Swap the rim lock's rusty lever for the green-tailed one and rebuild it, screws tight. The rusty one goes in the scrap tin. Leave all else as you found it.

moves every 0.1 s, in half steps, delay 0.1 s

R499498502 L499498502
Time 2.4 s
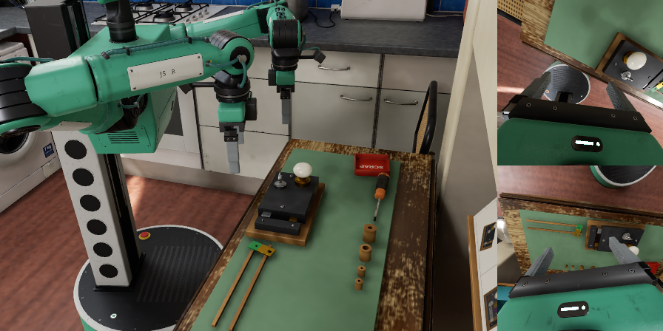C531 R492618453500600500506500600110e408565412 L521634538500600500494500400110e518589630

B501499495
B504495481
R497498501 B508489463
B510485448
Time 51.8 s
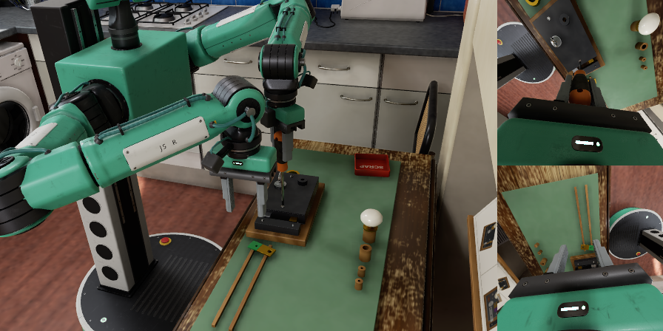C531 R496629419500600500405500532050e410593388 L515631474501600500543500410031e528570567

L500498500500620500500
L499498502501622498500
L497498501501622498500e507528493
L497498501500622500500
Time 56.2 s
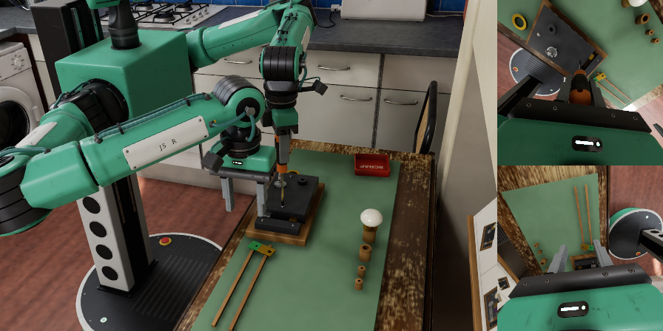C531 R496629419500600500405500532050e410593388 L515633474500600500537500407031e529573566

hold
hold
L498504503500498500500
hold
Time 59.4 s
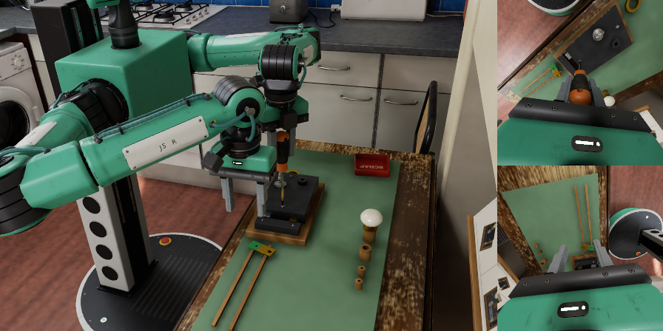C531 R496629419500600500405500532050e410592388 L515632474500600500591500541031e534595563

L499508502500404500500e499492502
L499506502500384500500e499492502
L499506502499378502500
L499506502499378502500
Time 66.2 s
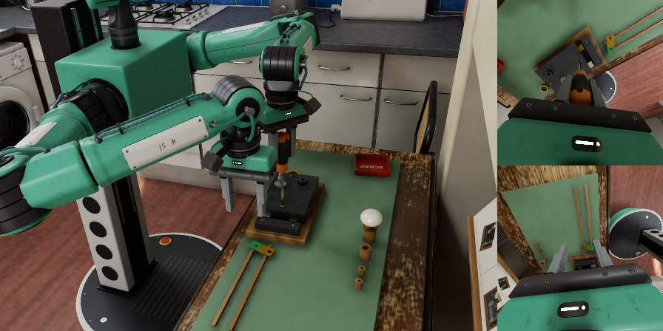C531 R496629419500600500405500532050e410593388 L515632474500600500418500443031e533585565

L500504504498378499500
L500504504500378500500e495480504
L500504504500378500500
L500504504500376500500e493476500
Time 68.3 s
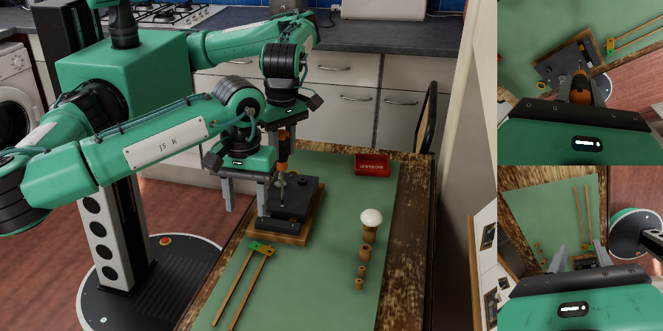C531 R496629419500600500405500532050e410593388 L515631474500600500406500466031e533586565

L499498502500620500500
L499498502501622498500e500514493
L496498502499624497500
L498498503498622499500e502514497
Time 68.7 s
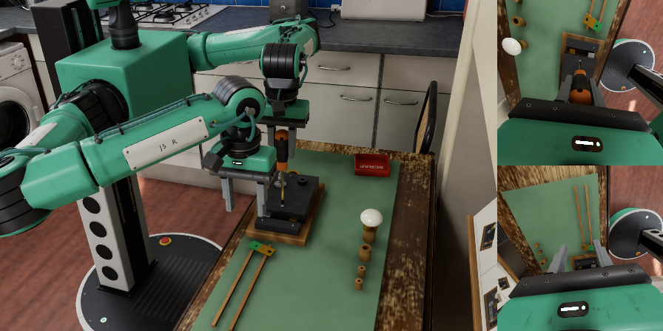C531 R496629419500600500405500532050e410593388 L515631473500600500409500541031e533588564

L498498503500620500500
L498498503500620500500
L498500503501622498500e499510494
L499498502499622497500
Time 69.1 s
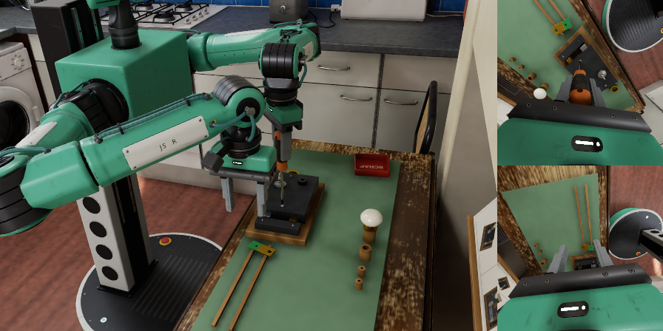C531 R496629419500600500405500532050e410593388 L515631474500600500476500597031e534592564

L499496502498622499500
L498498503500622500500e500512496
L500498504500622500500
L498498503500614500500
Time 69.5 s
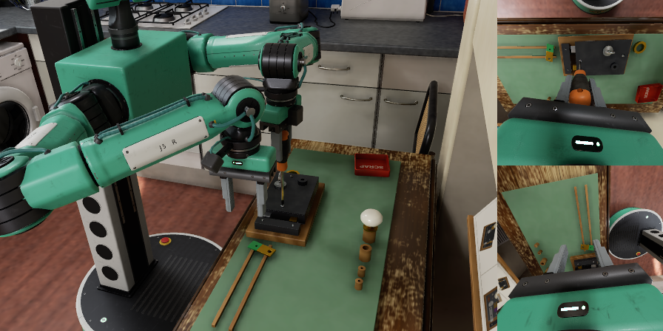C531 R496629419500600500405500532050e410593388 L515631474500600500569500572031e534594563

L498506503500568500500
L499510502500512500500
L499510502500450500500e500500500
L499508502500404500500e499492502
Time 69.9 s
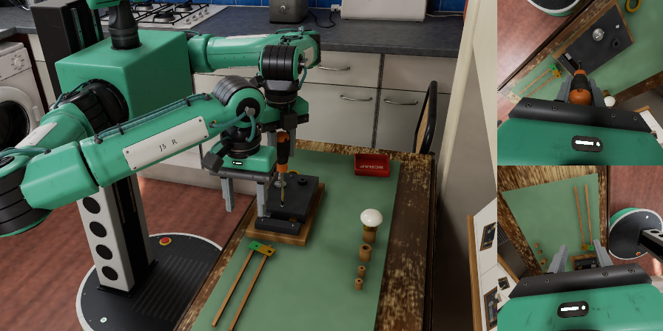C531 R496629419500600500405500532050e410593388 L515632474500600500589500545031e534595563

L499506502500384500500e499492502
L499506502500378500500
L499506502500378500500
L499506502499378502500e500496500
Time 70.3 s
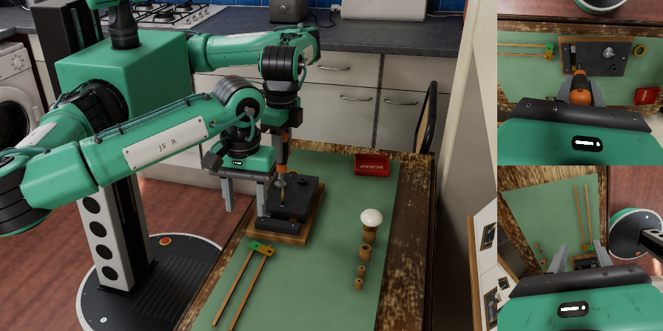C531 R496629419500600500405500532050e410593388 L515632474500600500527500596031e534594564

L499506502499376502500
L499506502500376500500
L499506502500378500500e498494499
L499506502499378502500
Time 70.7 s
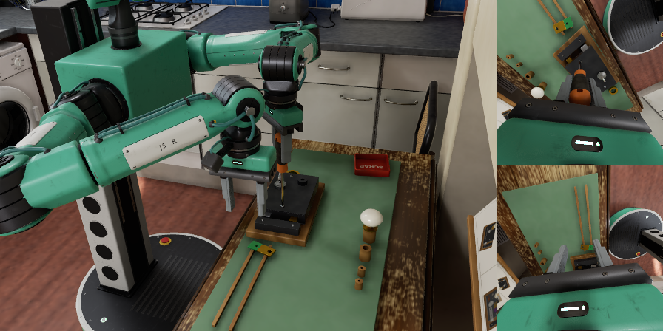C531 R496629419500600500405500532050e410593388 L515632474500600500451500587031e534592564

L501506503499378502500e499490502
L501506503499376502500
L501506503499376502500
L501506503500378500500e497486501
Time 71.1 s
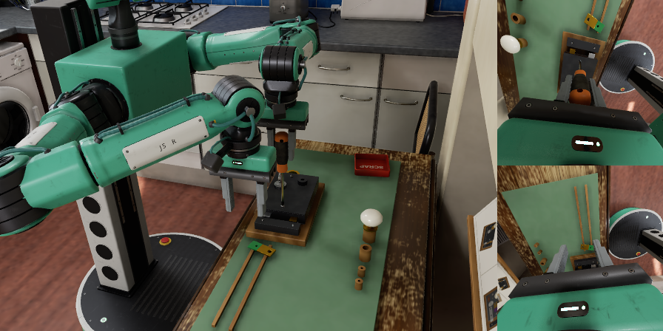C531 R496629419500600500405500532050e410593388 L515632474500600500401500517031e533589565

L501504503500378500500
L501504503500376500500
L500504504497376501500e498484503
L500504504497376501500
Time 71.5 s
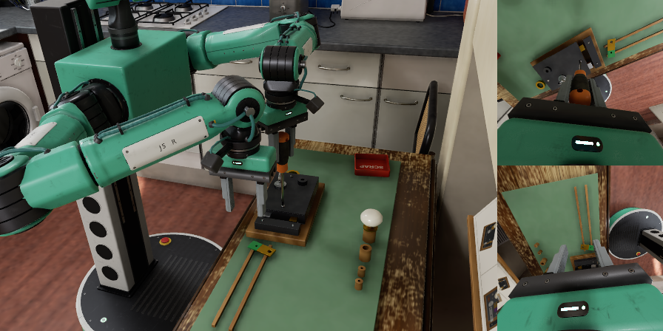C531 R496629419500600500405500532050e410593388 L515632474500600501425500434031e533586565

L500504504500376500500
L499504502500378500500e496484500
L498504503500378500500
L498504503500386500500e494482501
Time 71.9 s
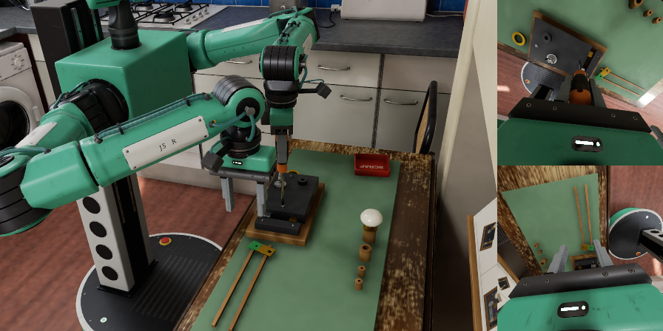C531 R496629419500600500405500532050e410593388 L515632474500600500504500400031e532582566

L500504504500426500500
L500504504500470500500
hold
hold
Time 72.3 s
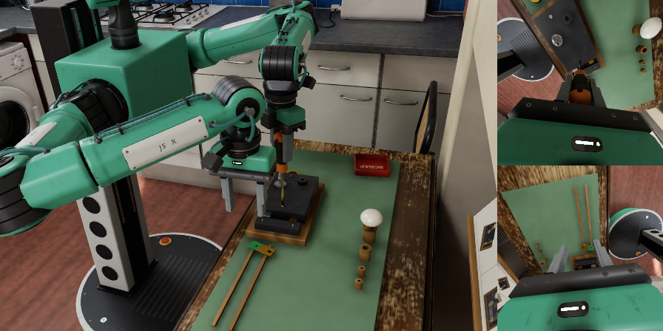C531 R496629419500600500405500532050e410593388 L515632474500600500555500417031e531579566

L499496502500500500500
L499488502500508500500
L499486502500550500500
L498492503500594500500e503516495
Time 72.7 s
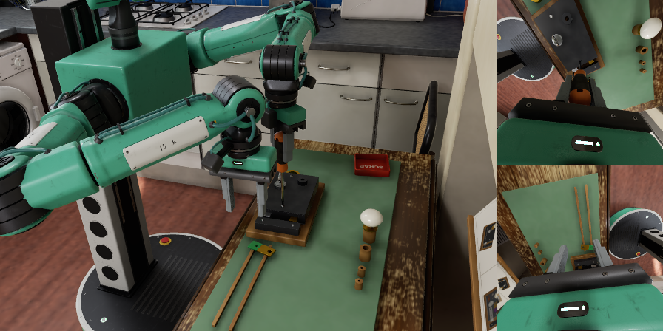C531 R496629419500600500405500532050e410593388 L515631474500600500550500414031e531579566

L501498503501616498500e503520495
L499498502498620499500
L499498502500622500500e504524493
L499498502501622498500
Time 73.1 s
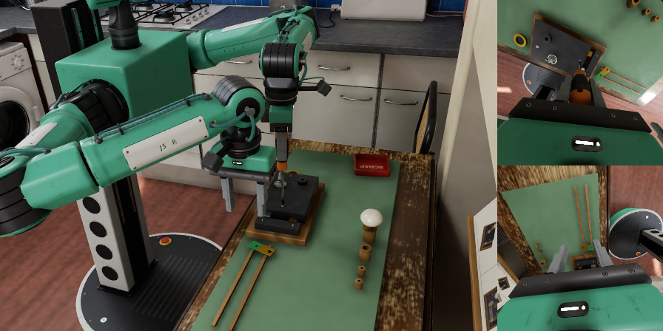C531 R496629419500600500405500532050e410593388 L515631474500600500480500402031e532582566

L499498502501620498500e502518494
L499498502500622500500
L500498500500622500500e502518494
L499500502498622499500
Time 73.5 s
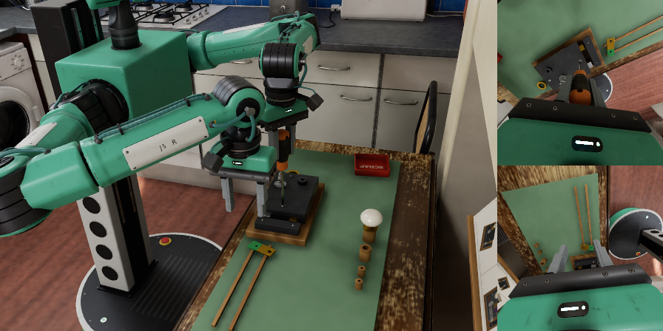C531 R496629419500600500405500532050e410593388 L515631474500600500406500465031e533587565

L497498501498622499500
L496498502501620498500e500514493
L496498502501622498500
L498498503500622500500e500512496
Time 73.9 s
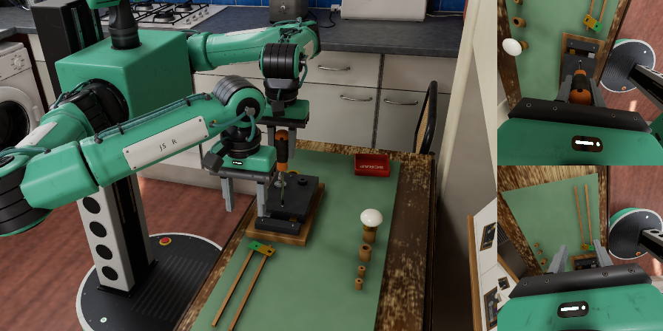C531 R496629419500600500405500532050e410593388 L515631474500600500409500541031e533590564

L499498502500622500500
L499498502498622499500e500512496
L498498503498622499500
L498498503498622499500
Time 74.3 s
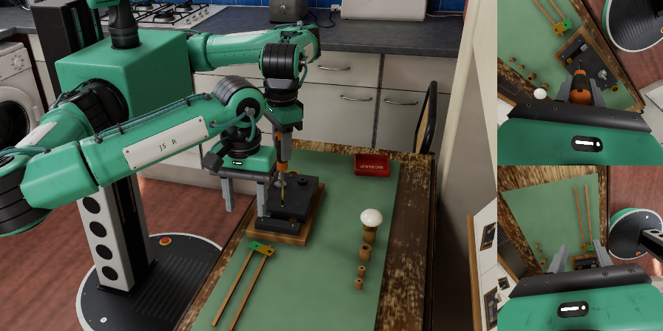C531 R496629419500600500405500532050e410592388 L515631473500600500476500597031e534592563

L498498503501622498500e499510497
L498498503501620498500
L498496503500620500500e499506497
L498500503500614500500
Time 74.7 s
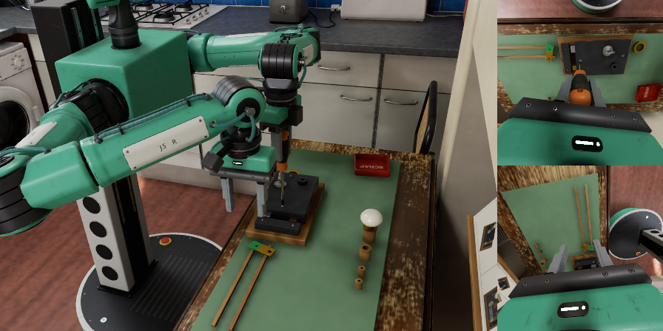C531 R496629419500600500405500532050e410592388 L515631474500600500560500580031e534594563

L501504503498570499500
L499510502498522499500
L499506502500500500500
L499502502
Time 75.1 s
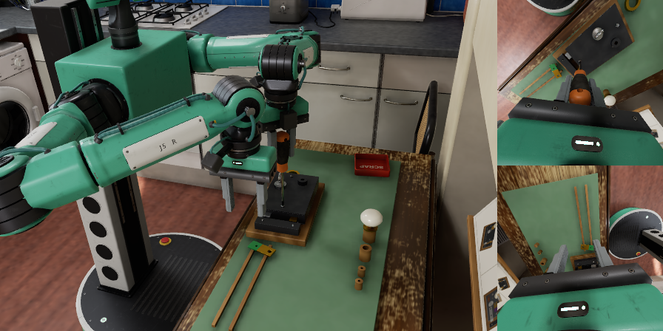C531 R496629419500600500405500532050e410592388 L515632474500600500592500538031e534596563

hold
hold
L499504502500450500500
L499506502500400500500e499494502
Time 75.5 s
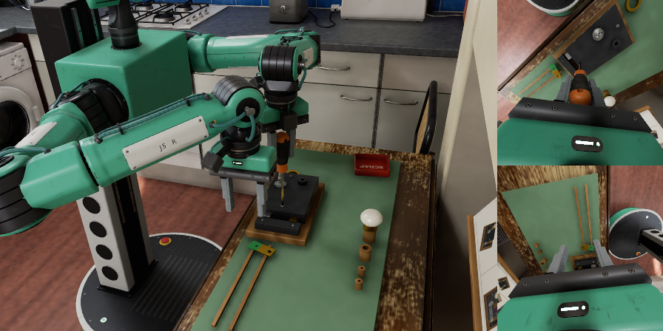C531 R496629419500600500405500532050e410593388 L515632474500600500591500542031e534596563

L499506502499380502500
L499506502499376502500
L499506502500376500500
L499506502500378500500e498490499
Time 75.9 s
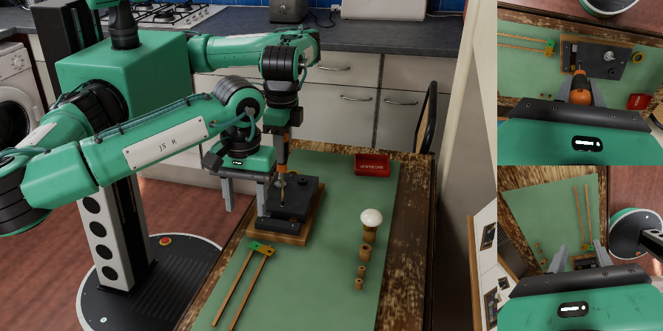C531 R496629419500600500405500532050e410593388 L515632474500600500516500599031e534595563

L499506502499378502500
L499506502499376502500
L499506502499378502500
L500506500500378500500e499492502
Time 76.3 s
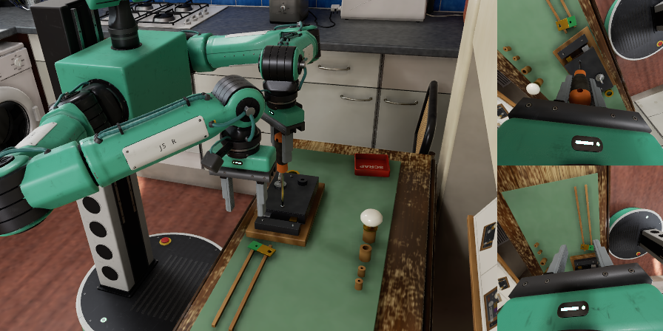C531 R496629419500600500405500532050e410593388 L515632474500600500442500581031e534593564

L499504502499378502500
L501504503497376501500
L501504503497376501500e499488502
L501504503499378502500
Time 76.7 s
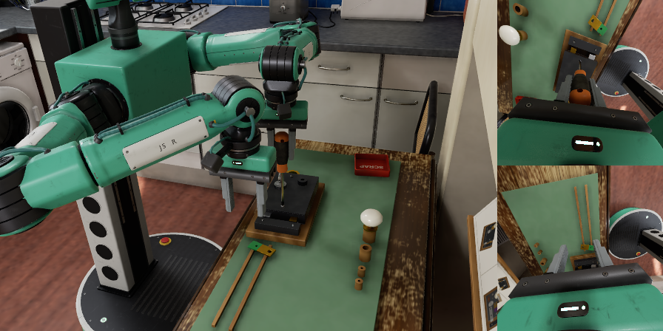C531 R496629419500600500405500532050e410593388 L515632474500600500400500506031e534591564

L501504503500378500500
L501504503500378500500e498486503
L501504503500376500500
L500504504498376499500
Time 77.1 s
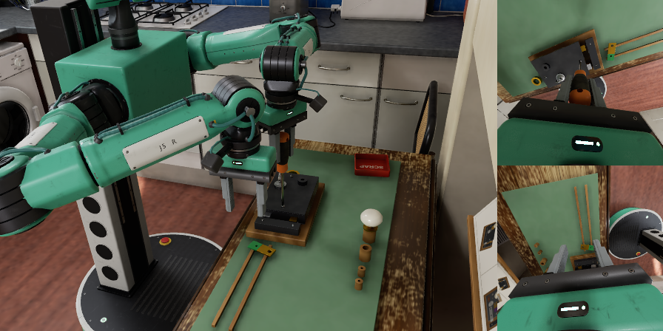C531 R496629419500600500405500532050e410593388 L515632474500600500441500419031e533586565

L500504504498378499500e500490504
L500504504499378502500
L500504504500376500500e495478504
L498504503500384500500
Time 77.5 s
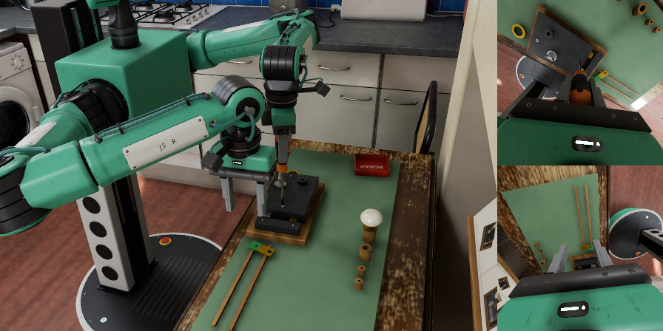C531 R496629419500600500405500532050e410593388 L515632474500600500526500403031e532582566

L498504503500428500500
L498504503500472500500
hold
hold
